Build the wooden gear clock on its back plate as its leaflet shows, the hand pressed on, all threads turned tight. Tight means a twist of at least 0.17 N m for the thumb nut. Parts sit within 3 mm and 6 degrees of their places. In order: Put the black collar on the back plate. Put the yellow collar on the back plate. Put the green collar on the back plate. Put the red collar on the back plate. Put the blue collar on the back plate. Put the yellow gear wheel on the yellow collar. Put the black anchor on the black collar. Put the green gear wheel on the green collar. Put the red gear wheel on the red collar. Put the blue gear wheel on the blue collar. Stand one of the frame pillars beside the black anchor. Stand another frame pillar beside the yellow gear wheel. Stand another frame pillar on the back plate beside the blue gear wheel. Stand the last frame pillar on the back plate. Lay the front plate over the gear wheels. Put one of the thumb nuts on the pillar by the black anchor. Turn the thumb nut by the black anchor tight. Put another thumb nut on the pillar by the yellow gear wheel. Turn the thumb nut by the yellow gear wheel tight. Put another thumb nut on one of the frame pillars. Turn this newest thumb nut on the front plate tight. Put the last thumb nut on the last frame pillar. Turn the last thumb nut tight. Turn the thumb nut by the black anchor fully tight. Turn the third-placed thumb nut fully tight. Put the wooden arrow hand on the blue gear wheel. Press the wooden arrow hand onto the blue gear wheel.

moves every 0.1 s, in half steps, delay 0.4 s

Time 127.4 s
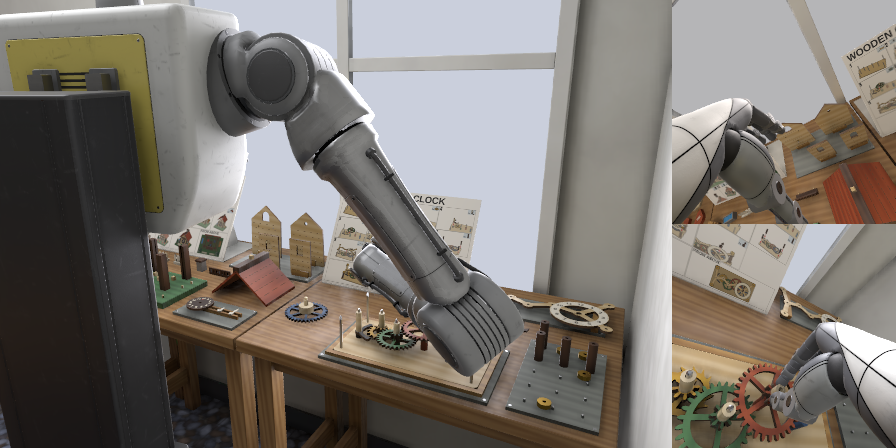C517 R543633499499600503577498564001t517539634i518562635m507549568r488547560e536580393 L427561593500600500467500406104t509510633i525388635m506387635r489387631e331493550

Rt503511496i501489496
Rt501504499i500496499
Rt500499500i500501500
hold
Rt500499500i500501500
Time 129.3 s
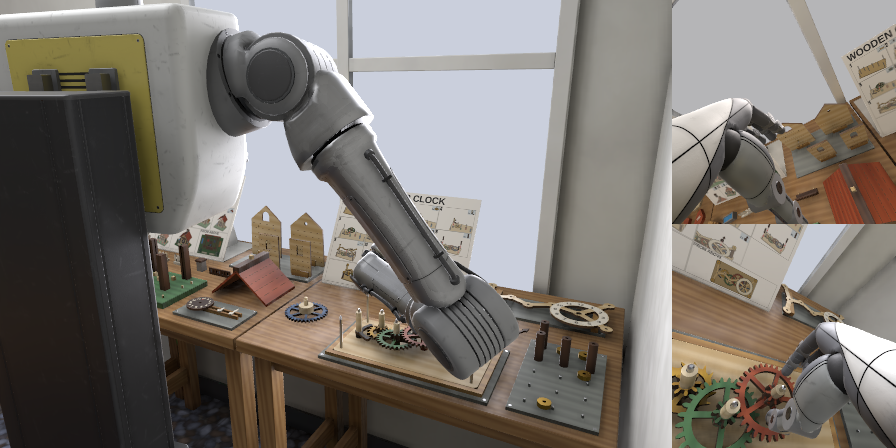C517 R543634500499600503577498564030t513519634i516583635m507547580r490544571e536581393 L427561593500600500467500406104t509510633i525388635m506387635r489387631e331493550

R427470559497472499500
R410486574497464499500
R401496580497460499500
R401498580497460499500e494516594
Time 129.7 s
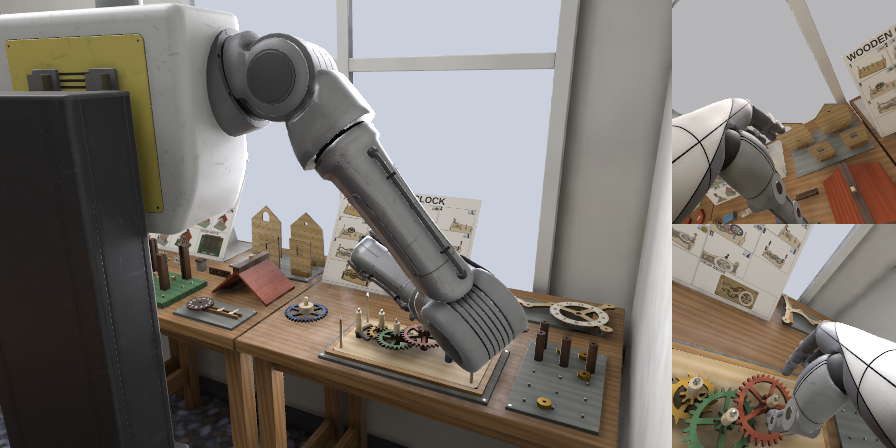C517 R539625503499600503573498569030t513519634i516583635m507547580r490543571e540579397 L427561592500600500467500406104t509510633i525388635m506387635r489387631e331493550

R401498580498462501500e492510596
R401498580498462501500e489508598
R401498580501460502500e484506598
R401498580501460502500e482502596
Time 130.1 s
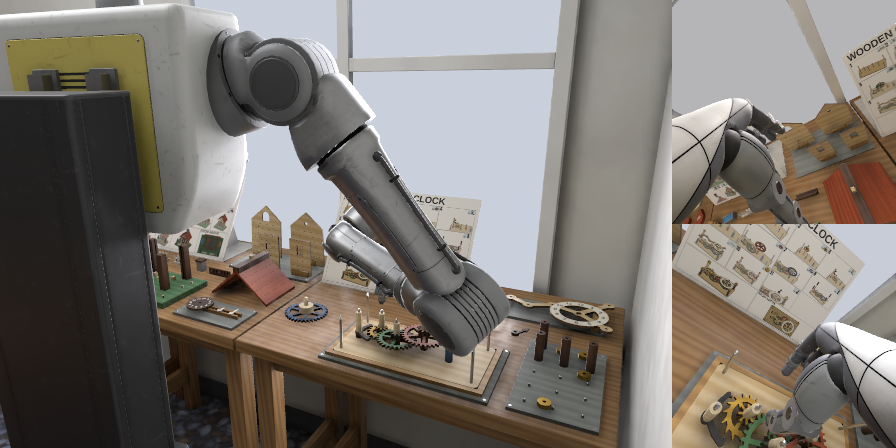C517 R520623519500600501552499585030t513519634i516583635m507547580r490543571e538583415 L427561593500600500467500406104t509510633i525388635m506387635r489387631e331493550

R401498580501460502500e477498596
R401498580501460502500e475494597
R404502577501460502500e473490596
R411512572501460502500e474486589
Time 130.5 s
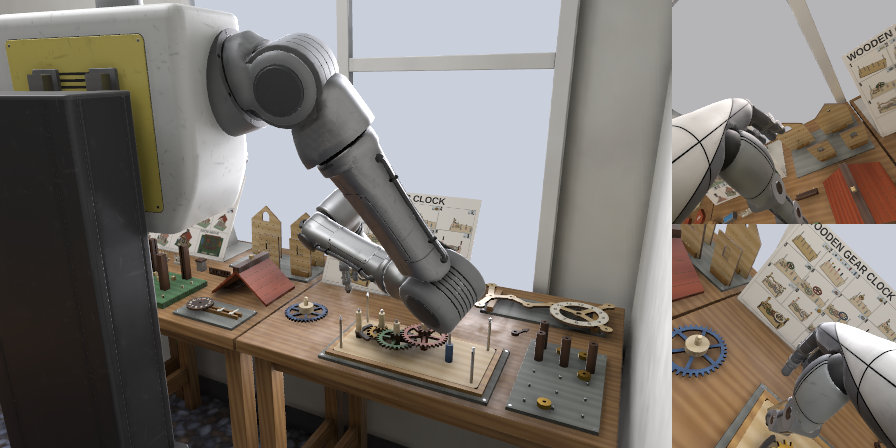C517 R497623538501600500524500597030t513519634i516583635m507547580r490543571e535585434 L427561593500600500467500406104t509510633i525388635m507387635r489387631e331493550

R436538550503458501500e487484557
R467562525503458501500
R490566506502466504500
R500554500502476504500
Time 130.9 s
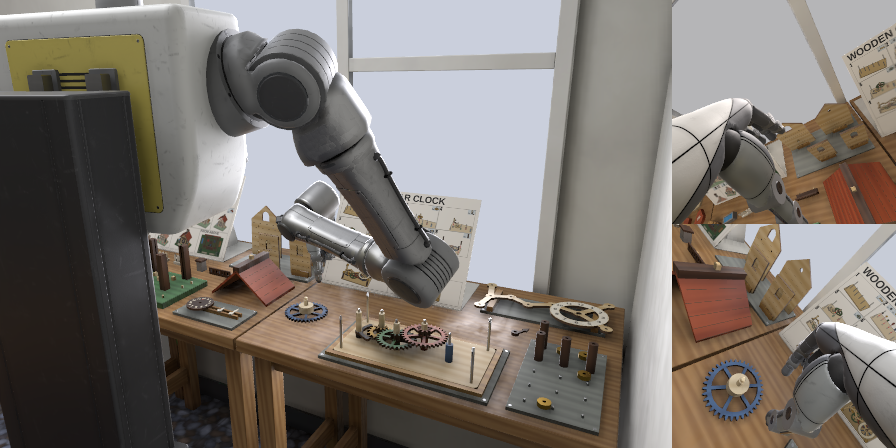C517 R480624552501600499499501600030t513519634i516583635m507547580r490543571e530583454 L426561593500600500467500406104t509510633i525388635m506387635r489387631e331493550

R503530497
hold
R501500497
hold
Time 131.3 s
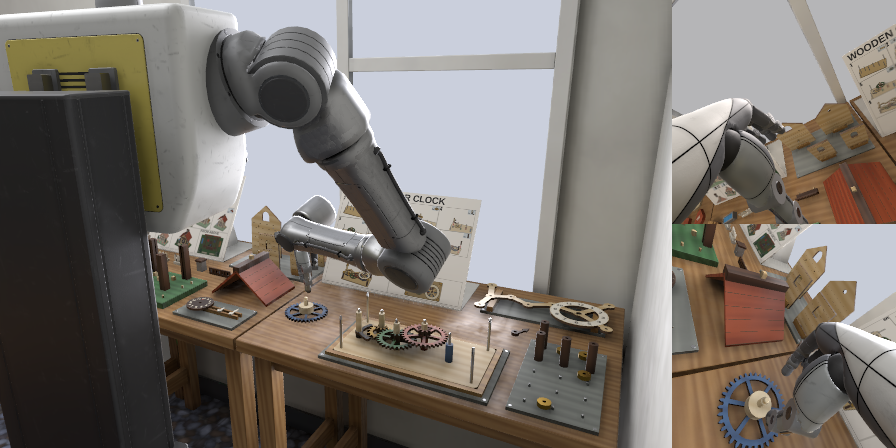C517 R475636555500600500475500597030t513519634i516583635m507547580r490543571e530581457 L426561593500600500467500406104t509510633i525388635m507387635r489387631e331493550

hold
hold
hold
R503498497
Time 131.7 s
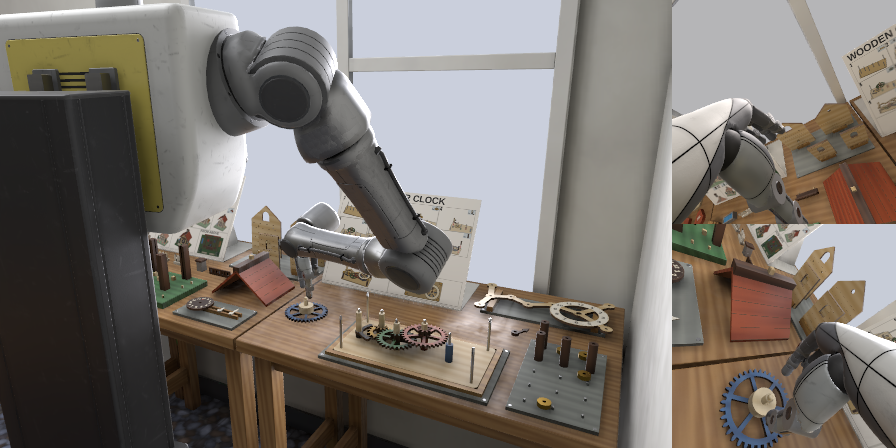C517 R475638555500600500474500596030t513519634i516583635m507547580r490543571e530581457 L426561593500600500467500406104t509510633i525388635m506387635r489387631e331493550

hold
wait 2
R500520496500498500500
R500538494
R500544494
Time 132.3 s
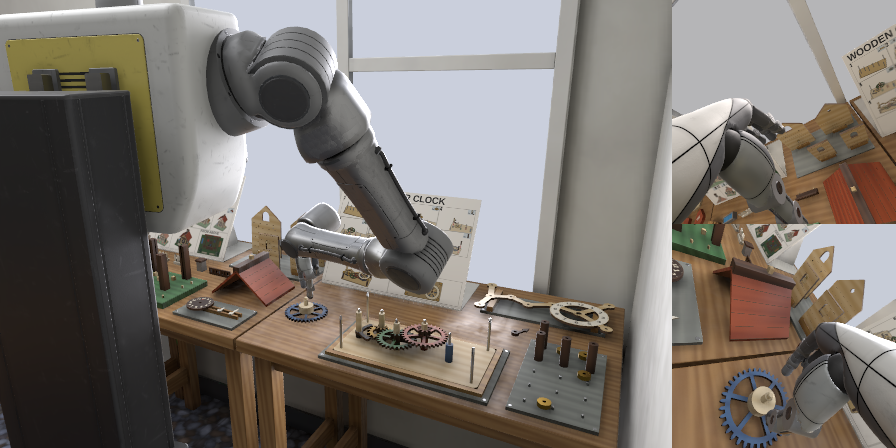C517 R476638555500600500474500596030t513519634i516583635m507547580r490543571e530581457 L426561593500600500467500406104t509510633i525388635m506387635r489387631e331493550

R500536496
R500530496
R501524497
R501512497
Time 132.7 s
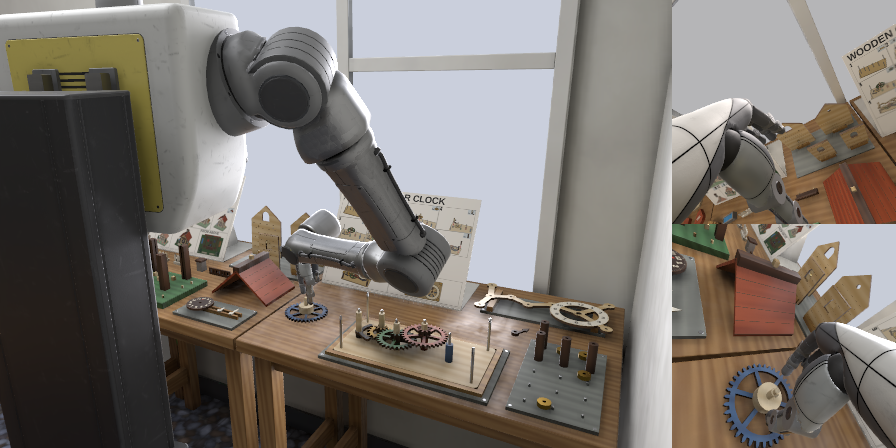C517 R476645555500600500473500596030t513519634i516583635m507547580r490543571e529582456 L426561593500600500467500406104t509510633i525388635m507387635r489387631e331493550

hold
R499498498
hold
Rt500501500i500499500
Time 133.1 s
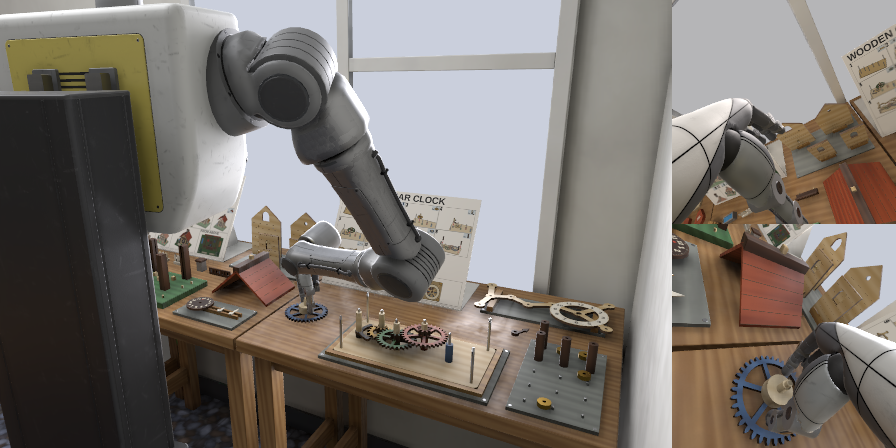C517 R476649555500600500473500596030t513519634i516583635m507547580r490543571e527584455 L426561593500600500467500406104t509510633i525388635m506387635r489387631e331493550

Rt501505500i500495500
hold
Ri500495500
Rt501503500i500496500
Rt501503500i500496500
Ri500496500
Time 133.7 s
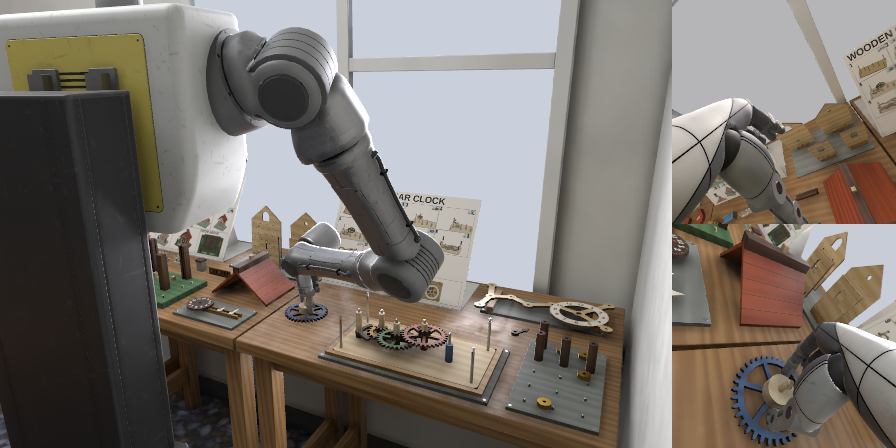C517 R476649555500600500473500596023t514523634i516579635m507547580r490543571e526584455 L426561593500600500467500406104t509510633i525388635m506387635r489387631e331493550

Rt501503500i500495500
Rt500500501i499500500
Rt501507499i501493499m499500499r500500499
Rt501515496i502486496m500500497r500500497
Rt502522494i503479494m500500496
Rt502520494r500500497
R501490497t502521494i503479494m500500497r500500497
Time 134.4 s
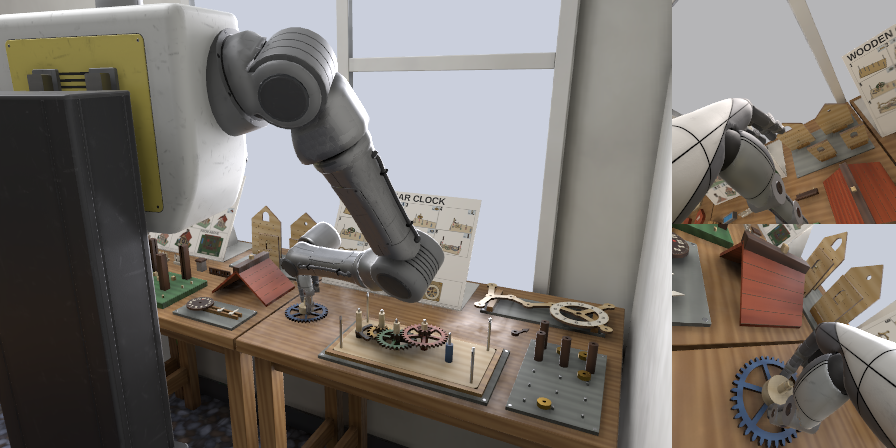C517 R476649555500600500473500596019t514525635i516575636m507547580r490543571e526584455 L426561593500600500467500406104t509510633i525388635m506387635r489387631e331493550

R501482497t502521494m500500497r500500497
R499470498t502521495m500500497r500500497
R499462498t501521495m500500497r500500497
R499462498t501521494m500500497r500501497
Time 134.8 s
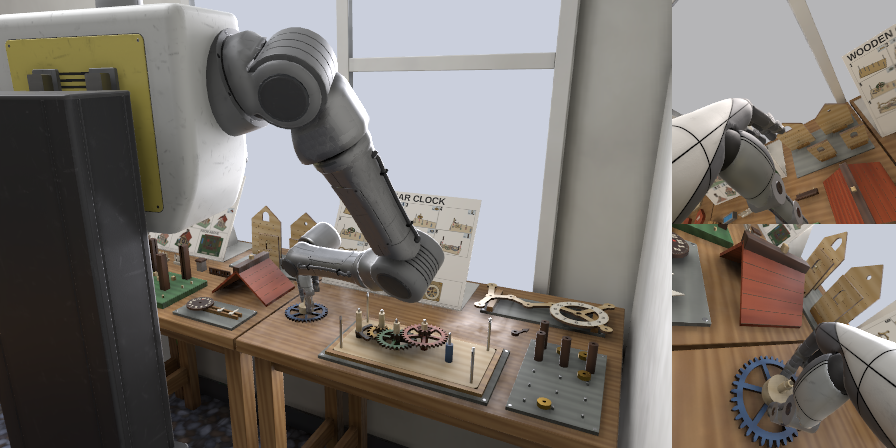C517 R476649555500600500473500596016t515527634i516573635m507547576r490544568e527584455 L426561593500600500467500406104t509510633i525388635m506387635r489387631e331493550

R501470497t501521494m500500497r500501497
R501482497t501521494m500500497
Rt501521494m500501497r500501498
Rt502521494
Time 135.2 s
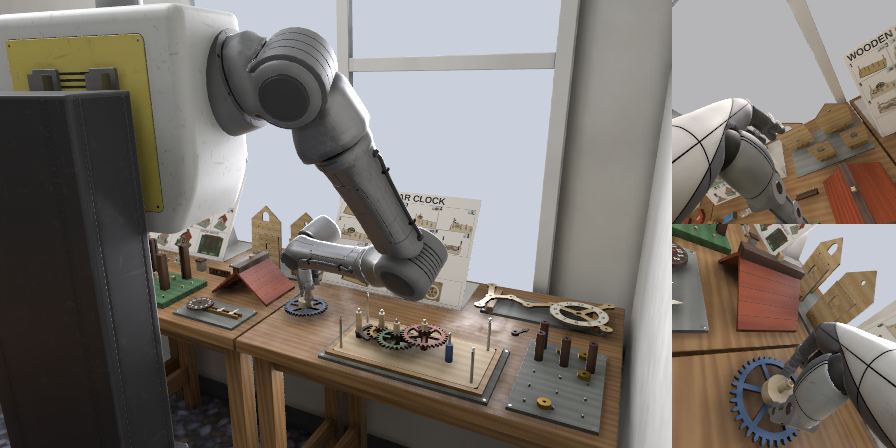C517 R476642555500600500473500596016t515527634i517573635m507547572r490544564e529582455 L426561593500600500467500406104t509510633i525388635m506387635r489387631e331493550

Rt502521494m500501499r499501499
R501494497t502521494m500501499r499502499
R501474497t502521494e514486514
R501448497t502521494e522480517
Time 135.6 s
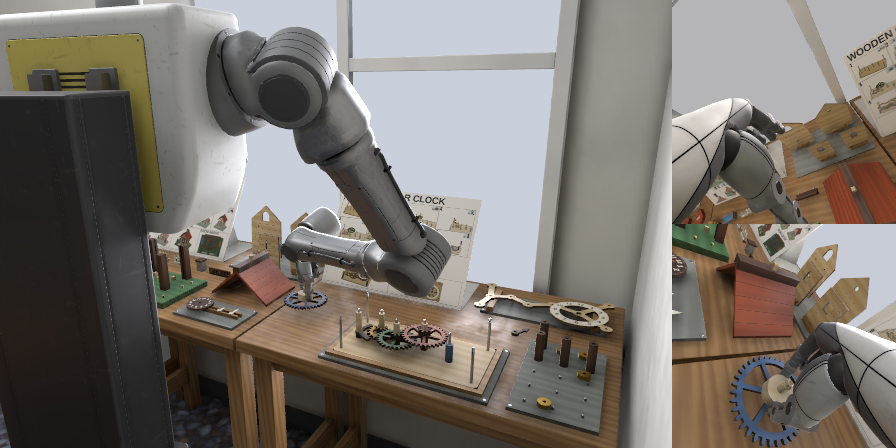C517 R476640555500600500473500596017t515527634i517573635m507548568r489545561e530582456 L426561593500600500467500406104t509510633i525388635m506387635r489387631e331493550

R506424493t502521494
R517414484498504501500t502521494
R546434459498516501500t502521494
R574466432499530498500t502521494
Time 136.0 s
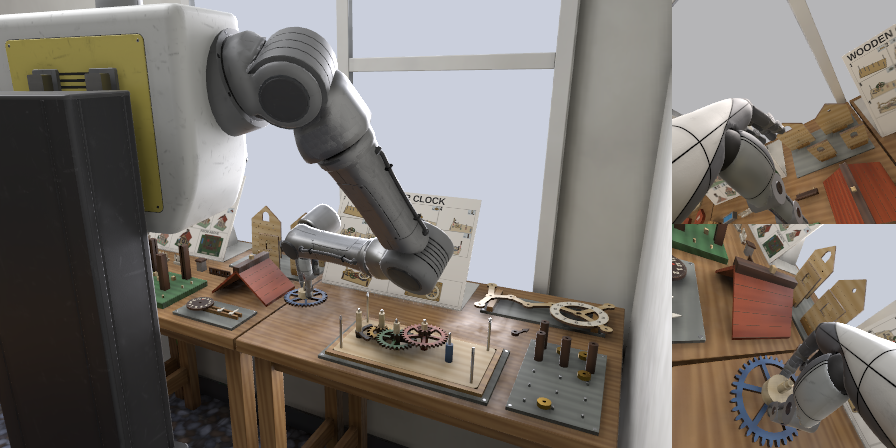C517 R476633555500600500473500596017t515527634i517573635m507549567r489547560e532580457 L426561593500600500467500406104t509510633i525388635m506387635r489387631e331493550

R593490416499538498500t502521494
R598498412500540500500t502521494
R598502414498540501500t502521494e529498397
R598502414497540499500t502521494e526492400
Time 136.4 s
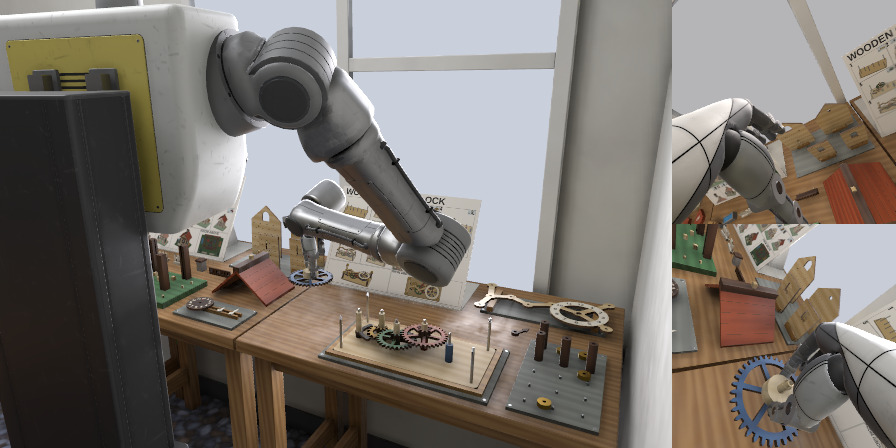C517 R484623548500600500483500599017t515527634i517573635m507549567r489547560e539578450 L426561593500600500467500406104t509510633i525388635m506387635r489387631e331493550

R596500414499540498500t502521494e522490402
R596502412499540498500t502521494e518488402
R596502412499540498500t502521494
R596500414499538498500t502521494
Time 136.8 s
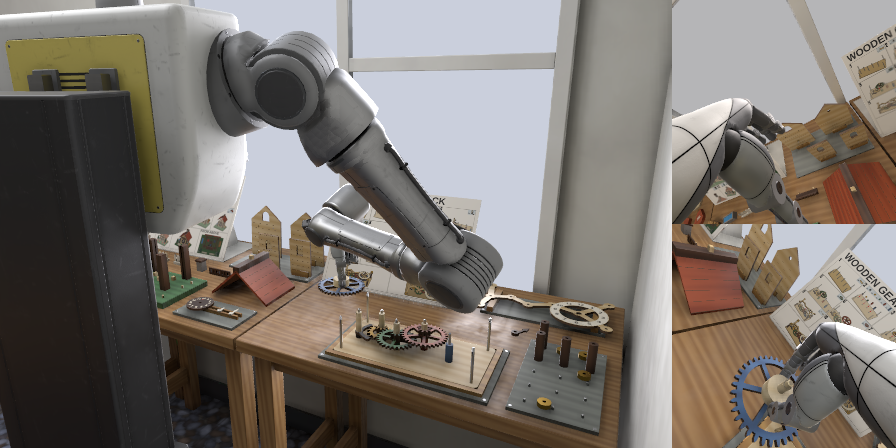C517 R504622531499600500511500599017t515527634i517573635m507549567r489547560e545578428 L427561593500600500467500406104t509510633i525388635m506387635r489387631e331493550

R598500412499538498500t502521494
R598500412499540498500t502521494
R596502414499540498500t502521494e503470419
R593502416499538498500t502521494e502466426
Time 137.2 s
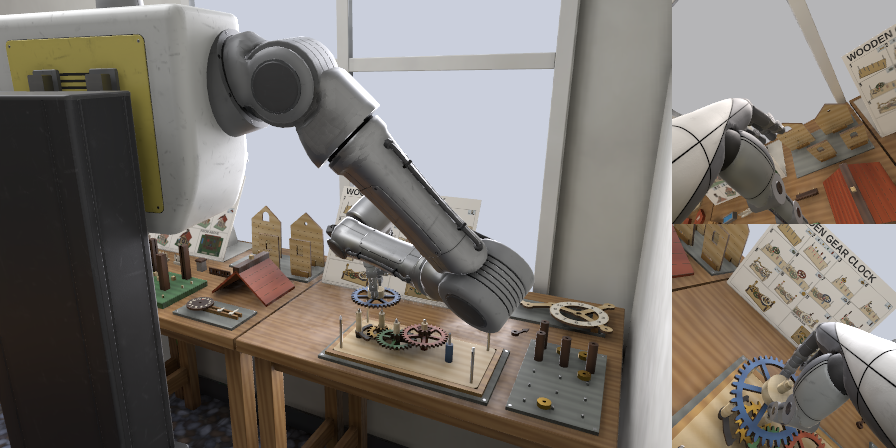C517 R526622512500600500540500592017t515527634i517573635m507549567r489547560e548574408 L427561593500600500467500406104t509510633i525388635m506387635r489387631e331493550

R587500423499536498500t502521494e499470435
R574504432498532496500t502521494e493480447
R548518454498520496500t502521494e489494468
R526530474499510498500t502521494e488504486
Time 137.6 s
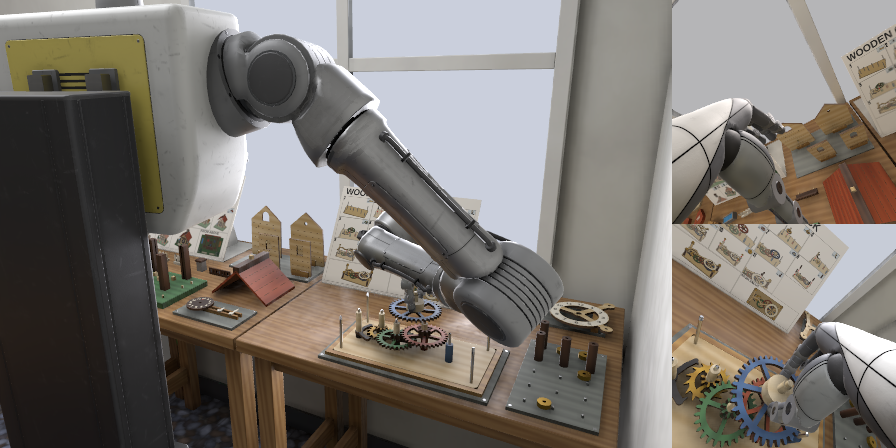C517 R545622495499600500563500578017t515527634i517573635m507549567r489547560e549568390 L427561593500600500467500406104t509510633i525388635m507387635r489387631e331493550

R509524490t502521494e492508497
Rt502521494e496506502
Rt502521494
Rt502521494
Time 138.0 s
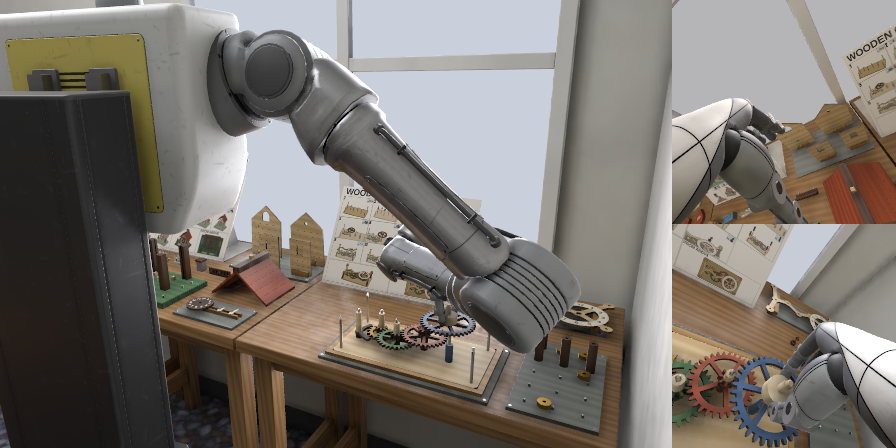C517 R554626487500600500572500569017t515527634i517573635m507549567r489547560e547565382 L427561593500600500467500406104t509510633i525388635m506387635r489387631e331493550

Rt502521494
Rt503521494
Rt503521494
R498498501t503521494
Rt503521494
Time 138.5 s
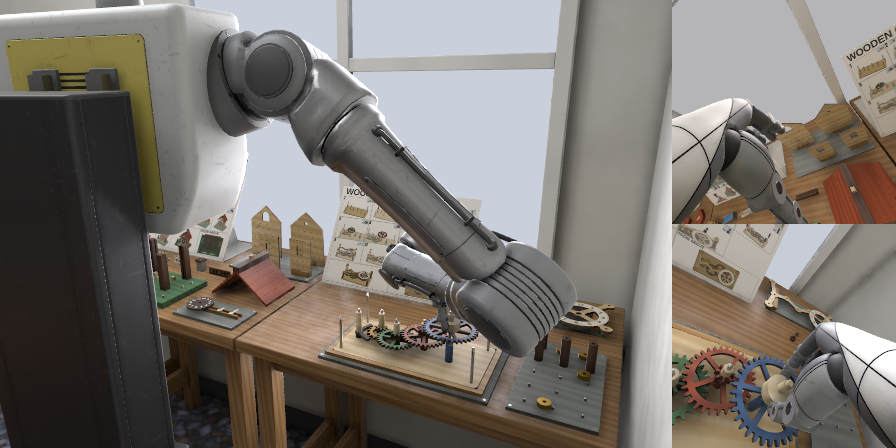C517 R554627487500600500572500569017t515527634i517573635m507549567r489547560e547566381 L427561593500600500467500406104t509510633i525388635m506387635r489387631e331493550

R497498499
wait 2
R497500499502502499500
R497504497
R497506497502500499500
R498506496
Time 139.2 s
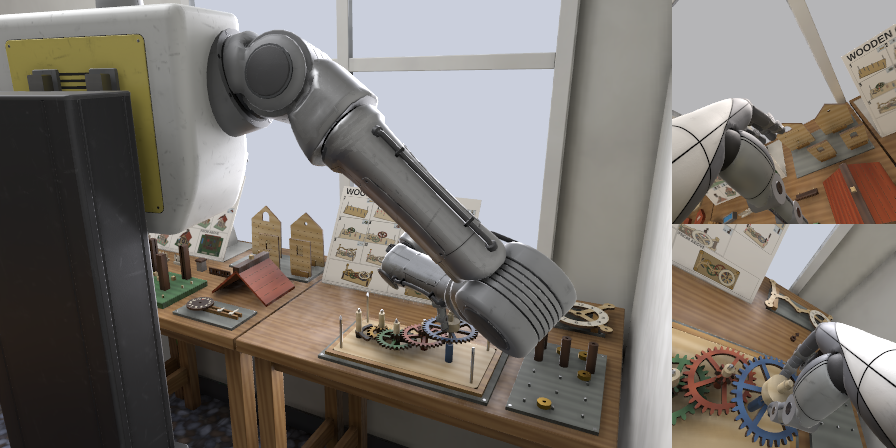C517 R554627487500600500572500569017t515527634i517573635m507549567r489547560e547566382 L427561593500600500467500406104t509510633i525388635m506387635r489387631e331493550

R499508498
R499508498
R499506498
hold
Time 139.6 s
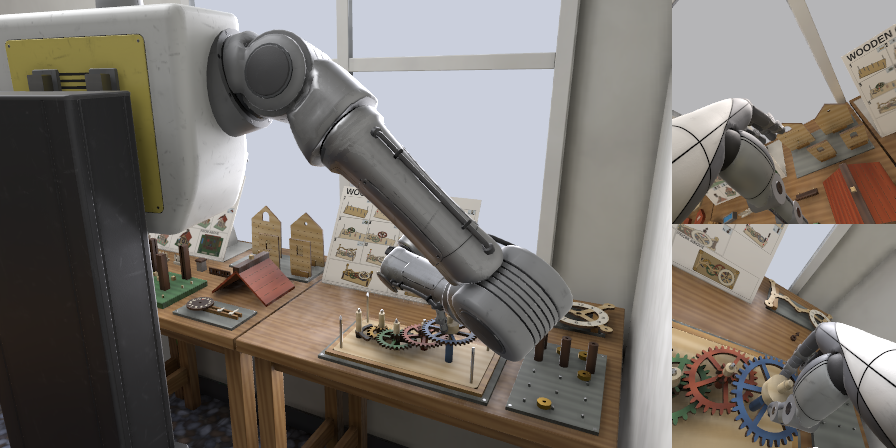C517 R554628487501600501573499569017t515527634i517573635m507549567r489547560e545567381 L427561593500600500467500406104t509510633i525388635m506387635r489387631e331493550

hold
R497498499
hold
R497502499
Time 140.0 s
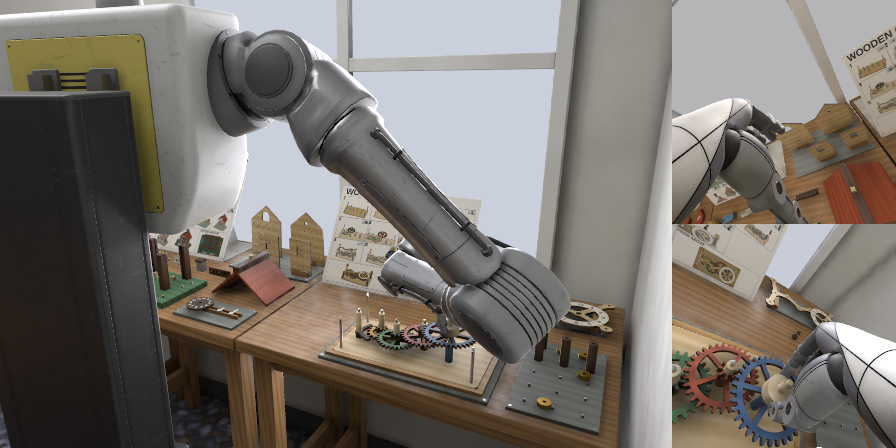C517 R554630487501600501573499569017t515528634i517573635m507549567r489547560e545568381 L427561593500600500467500406104t509510633i525388635m506387635r489387631e331493550

R497508499
R499510498
R499510498
R497506497
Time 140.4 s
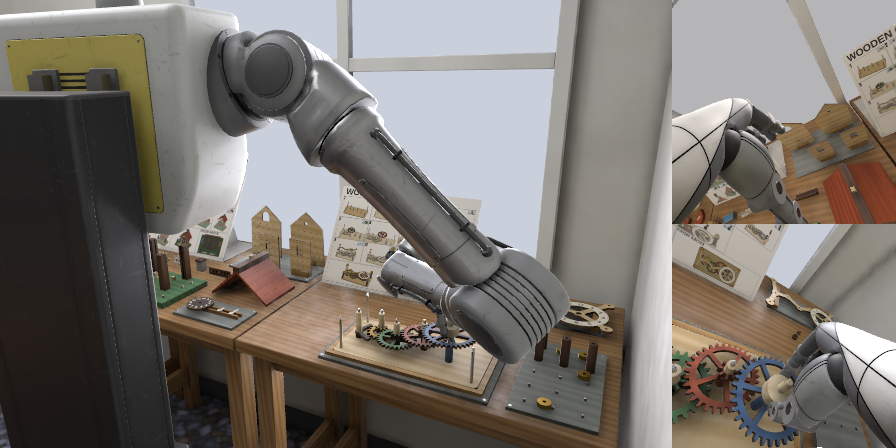C517 R554630487501600501573499569017t515528634i517573635m507549567r489547560e545568381 L427561593500600500467500406104t509510633i525388635m507387635r489387631e331493550

R497502499
hold
hold
R498508496502500499500
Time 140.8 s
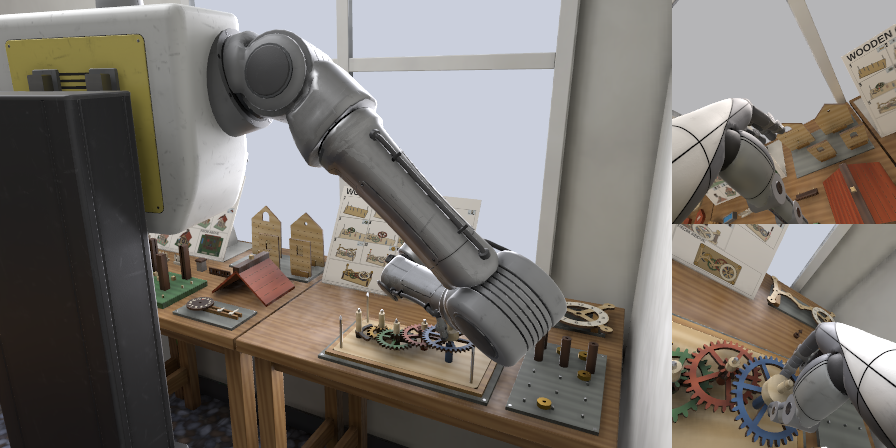C517 R554632487501600501573499569017t515528634i517573635m507549567r489547560e544569381 L427561593500600500467500406104t509510633i525388635m506387635r489387631e331493550

R498516496
R498514496503500501500
hold
hold
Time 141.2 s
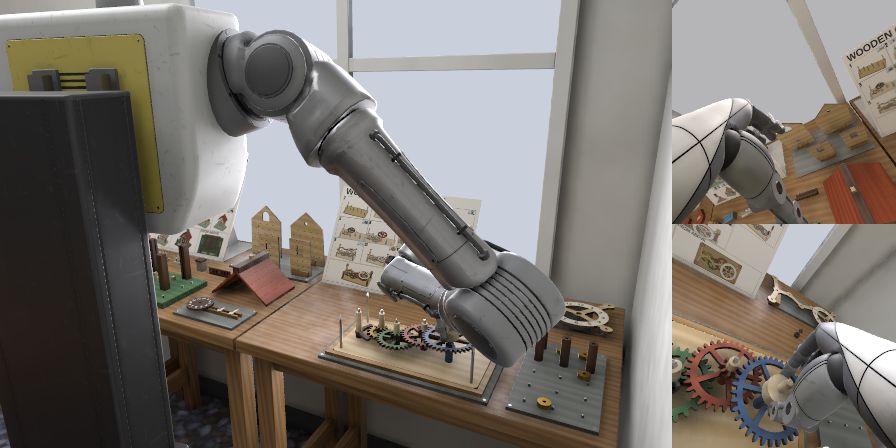C517 R554633487501600501573499569017t515528634i517573635m507549567r489547560e543569381 L427561593500600500467500406104t509510633i525388635m507387635r489387631e331493550

hold
Rt502510498i501489498
Rt500499500i500499500
Ri500501500
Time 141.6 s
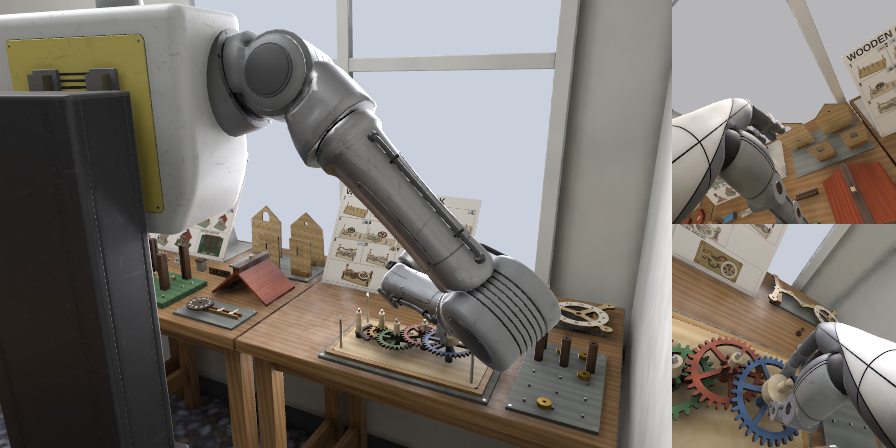C517 R554635487500600502573498569019t515527634i517575636m507549567r489547560e542570381 L427561593500600500467500406104t509510633i525388635m507387635r489387631e331493550

Rt500499500
Rt500499500i500500499
Rt500499500i500500499
Rt499495500i500504500m500500501
Rt499493500i500507500m500499506r500498505
Rt499494500m500498508r501497507
Ri499503500m500498508r500499507
Rm500500506r500499506
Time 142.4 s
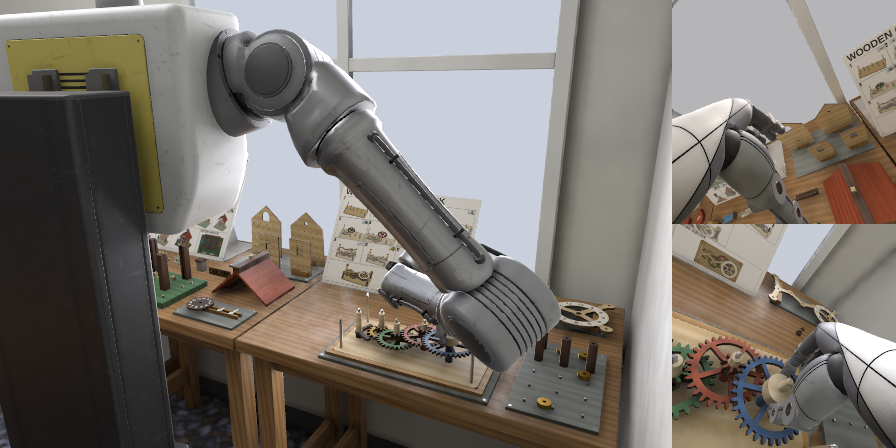C517 R554635487500600502573498569021t514526634i517577635m507549567r489547560e542570381 L427561593500600500467500406104t509510633i525388635m507387635r489387631e331493550

Rm500500505r500499505
R498484501e510492504
R498460501e520482502
R515440500e533468501
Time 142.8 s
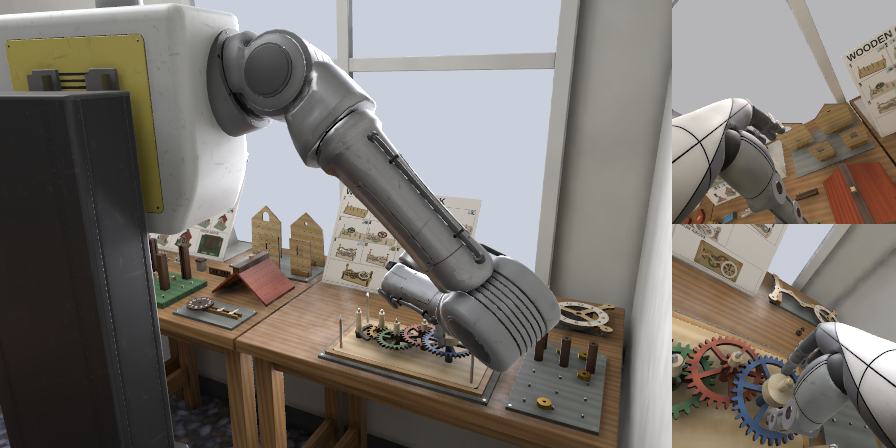C517 R554635487500600502573498569029t513519634i516583635m507546577r489545568e542570381 L427561593500600500467500406104t509510633i525388635m507387635r489387631e331493550

R544438501e543456504
R580452504497500499500e550448510
R611476506e551448518
R629492507498502501500
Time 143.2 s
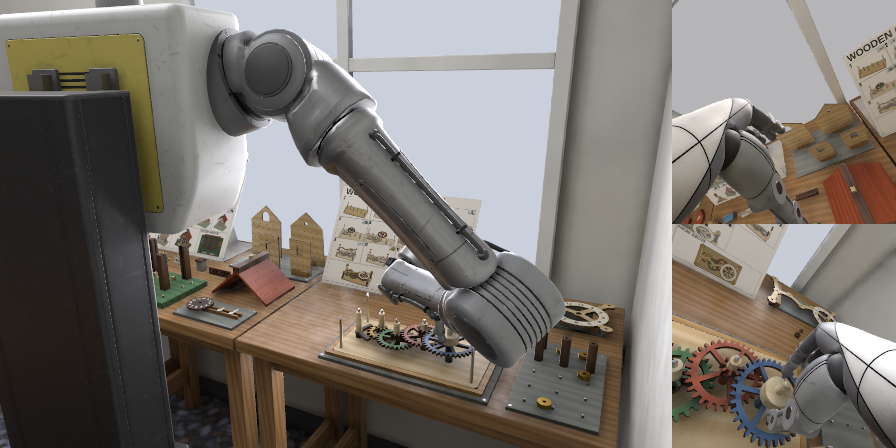C517 R555629487500600502573498568029t513519634i516583635m507547580r489544571e546566380 L427561593500600500467500406104t509510633i525388635m506387635r489387631e331493550

R633498507
R624496507500502500500
R613496505499502498500
R588502502
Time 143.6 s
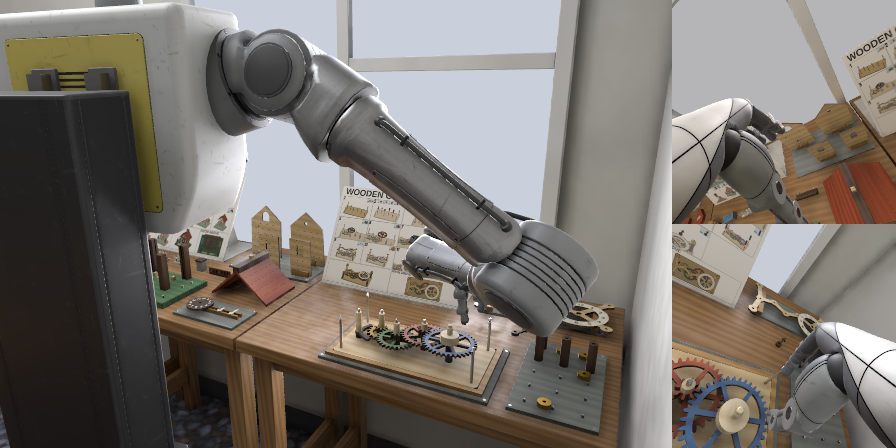C517 R572623488501600501573499569029t513519634i516583635m507547580r489544571e556556383 L427561593500600500467500406104t509510633i525388635m506387635r489387631e331493550

R557514502501502497500
R528520499
R508512499
hold
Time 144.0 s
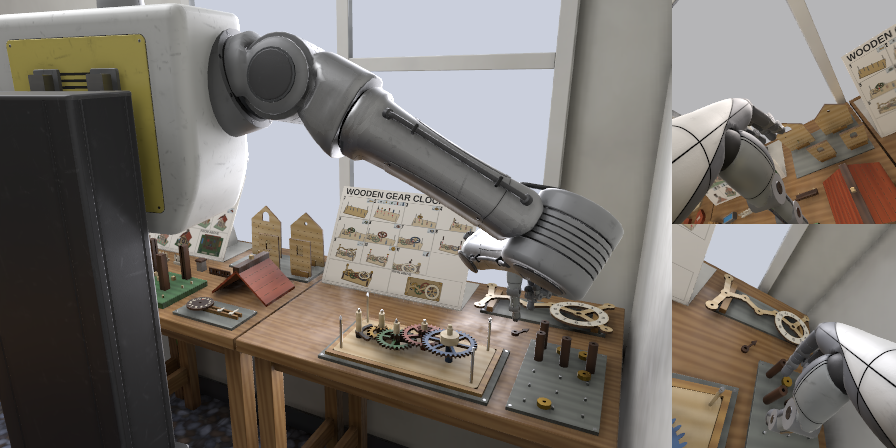C517 R597623490500600500574500568029t513519634i516583635m507547580r489544571e562550388 L427561593500600500467500406104t509510633i525388635m506387635r489387631e331493550

hold
hold
hold
hold
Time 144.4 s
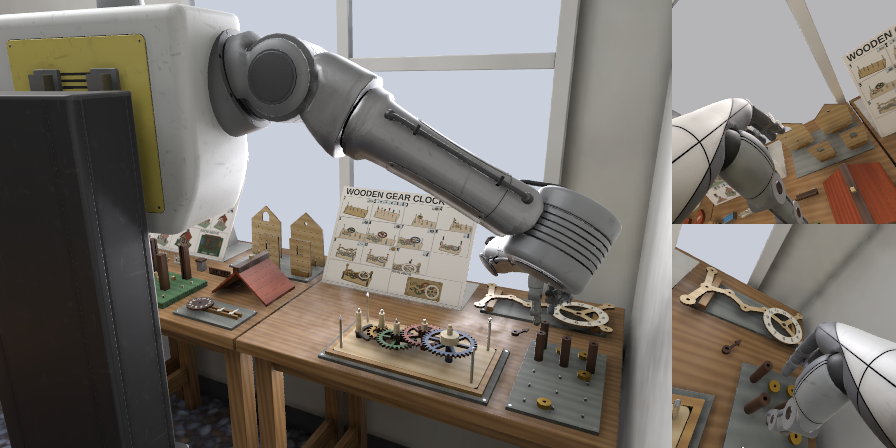C517 R603626490500600500574500567029t513519634i516583635m507547580r489544571e561551390 L427561593500600500467500406104t509510633i525388635m507387635r489387631e331493550

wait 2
R496518500t500503500i500496500
R496538502t501507500i500493500e494520518
R496544502498500501500t501510500i500490500e492524518
R498534501t500503500i500497500
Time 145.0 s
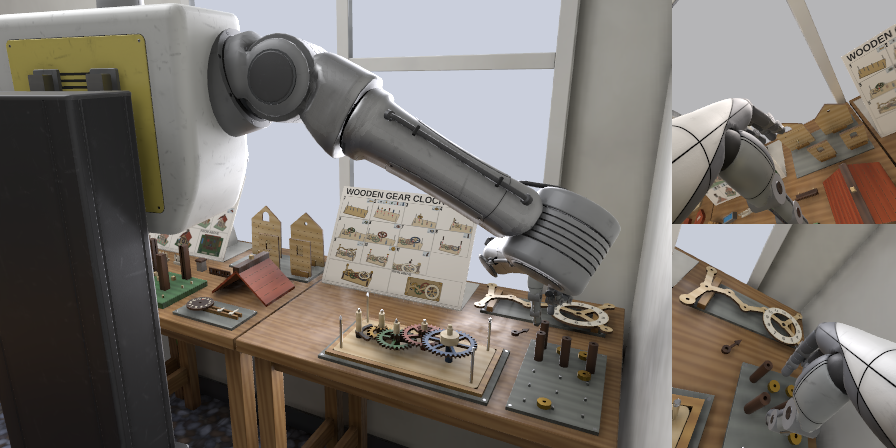C517 R603626490501600500574499567029t513519634i516583635m507547580r489544571e561552390 L427561593500600500467500406104t509510633i525388635m506387635r489387631e331493550

R497528499t501510498i502490498m500500498r500500498
R497522499t500499500i500498500m499500500r500500501
R497512499t501502500i500498500r500500501
R497504499t500503499i500496499m500501500r501500500
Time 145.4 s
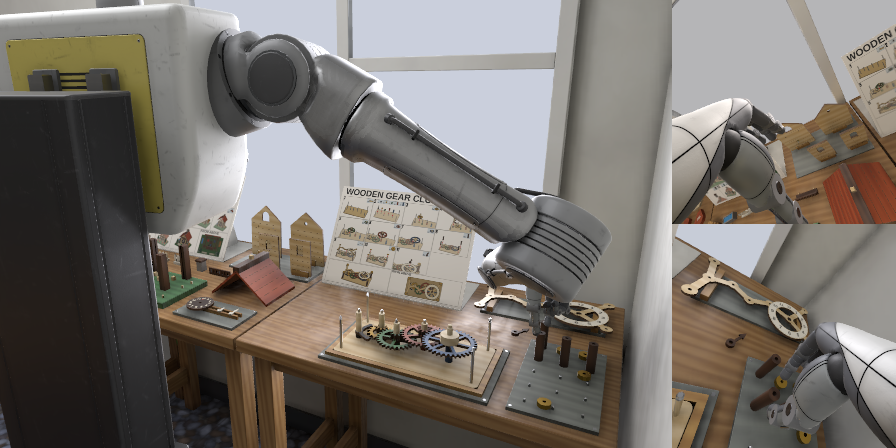C517 R603634491500600499574501567017t515527634i516575635m507547580r489544571e560556392 L427561593500600500467500406104t509510633i525388635m507387635r489387631e331493550

Rt500499500i499500500m500501501r501500500
Rt499500500i500499500r500500499
Rt500506499i501494499m500500499r499500499
Rt501516496i502484495m500500496r499500497
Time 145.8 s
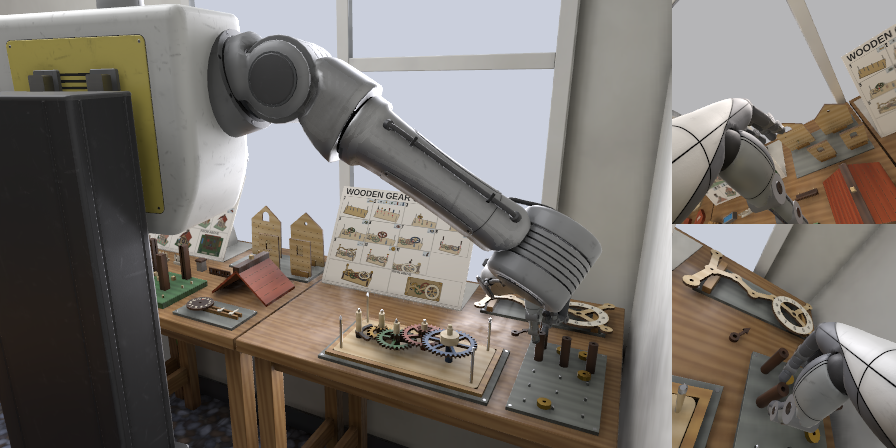C517 R603637491500600499574500567013t515529634i517571635m506547579r489544572e558558393 L427561593500600500467500406104t509510633i525388635m506387635r489387631e331493550

Rt500499501i499502501m500500501r500500501
R499496498m500500502
Rt499493502i499509502
Rt499497501i499504501
Ri500501500
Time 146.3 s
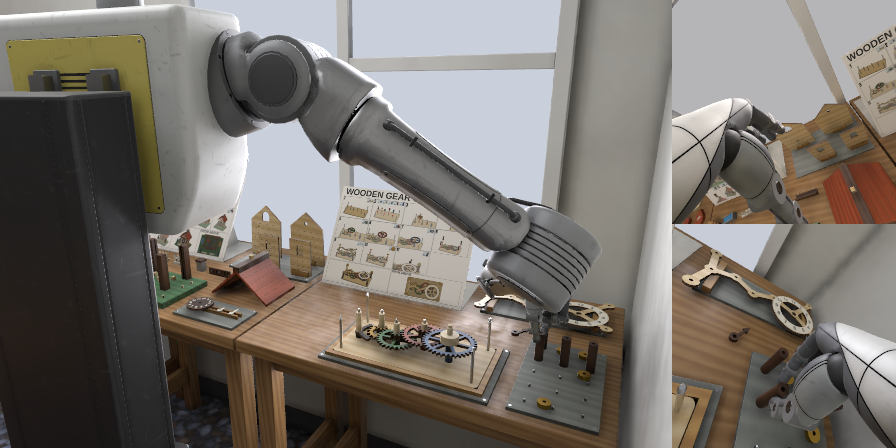C517 R603637491500600499574500567004t516535632i517564633m507547577r489544569e558558393 L427561593500600500467500406104t509510633i525388635m506387635r489387631e331493550

Rt500501500
Rt501506500i500495500
Rt501507500i500494500
Ri500494500
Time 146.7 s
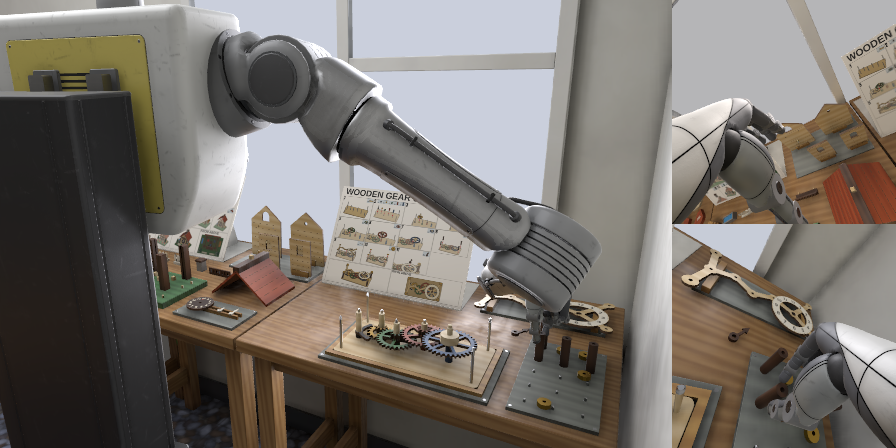C517 R603637491500600499574500567014t515529635i516572636m507547580r489544572e558558393 L427561593500600500467500406104t509510633i525388635m507387635r489387631e331493550

Rt500503499i500496499
Rt501508498i502491498m500500499r500500498
Rt501513496i502487496m500500496r500500497
Rt501515495i502485495r500500497
Rt501514495m500500497r500500497
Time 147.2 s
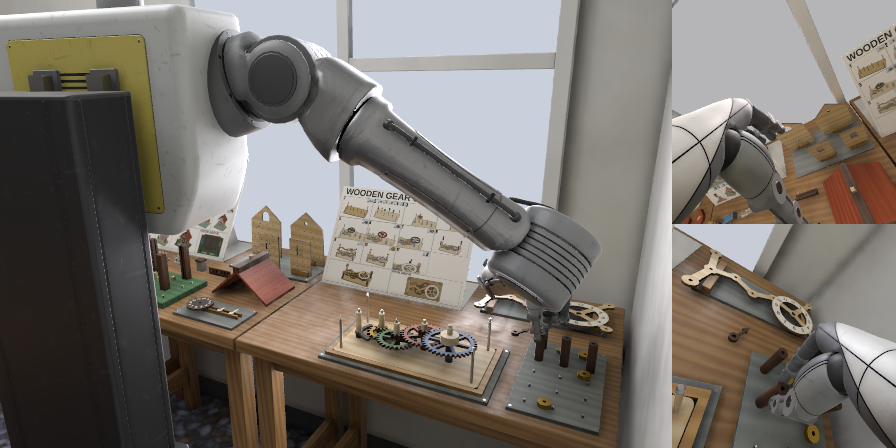C517 R603637491500600499574500567005t516535635i517566636m507547580r489544572e558558393 L427561593500600500467500406104t509510633i525388635m507387635r489387631e331493550

R497494499t501514495m500500497r500500497
R497486499t501514496m500500497r500500497
R497474499t501514496m500500497r500500497
R497464497t501514496m500500497r500501497
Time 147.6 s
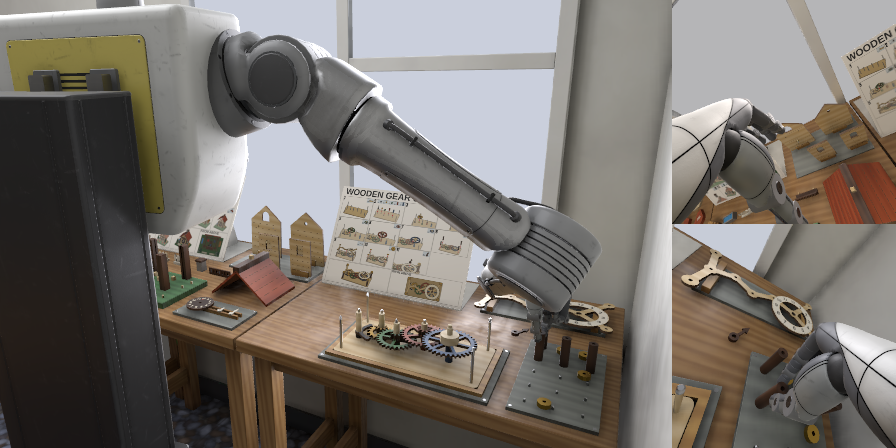C517 R603637491500600499574500567003t516537634i517564635m507547576r489544568e558558393 L427561593500600500467500406104t509510633i525388635m506387635r489387631e331493550

R497460499t501514496m500500497r500501497
R499464498t501514496m500500497r500501497
R497474499t501514495m500500497
Rt501514495m500500497r500501498
